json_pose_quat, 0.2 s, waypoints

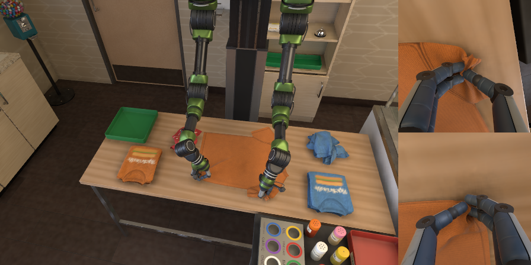R 665 -133 17, 0 -2 -100, -3 -100 2, 0, tips 0 -4 139, 12 8 144, -12 9 144. L 698 192 16, -2 1 -100, 87 -49 -2, 0, tips 0 6 141, 12 -8 144, -12 -7 144. Base. Camera 1407 96 1190, -66 -19 -73, -22 97 -6
{"right": {"position": [0.665, -0.133, 0.017], "rotation": [0.010, 1.000, -0.016, 0.001], "gripper": 0.000, "thumb": [0.000, -0.004, 0.139], "index": [0.012, 0.008, 0.144], "middle": [-0.012, 0.009, 0.144]}, "left": {"position": [0.698, 0.192, 0.016], "rotation": [0.008, -0.864, -0.503, 0.007], "gripper": 0.000, "thumb": [0.000, 0.006, 0.141], "index": [0.012, -0.008, 0.144], "middle": [-0.012, -0.007, 0.144]}, "base": [0.000, 0.000, 0.000]}

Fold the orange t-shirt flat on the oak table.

{"right": {"position": [0.666, -0.130, 0.016], "rotation": [0.009, 1.000, -0.016, 0.001], "thumb": [0.000, 0.012, 0.130], "index": [0.012, -0.009, 0.136], "middle": [-0.012, -0.009, 0.136]}, "left": {"position": [0.698, 0.192, 0.015], "thumb": [0.000, -0.015, 0.129], "index": [0.012, 0.011, 0.135], "middle": [-0.012, 0.011, 0.135]}}
